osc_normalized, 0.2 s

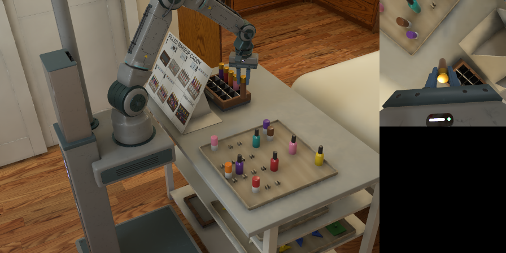R 559 62 182, -1 0 -100, -77 64 0, 25. Camera -311 -1345 1161, 33 74 -59, 90 -44 -5

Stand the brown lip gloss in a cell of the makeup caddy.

[0.141, 0.241, 0.056, 0.001, -0.003, -0.010, 0.73]
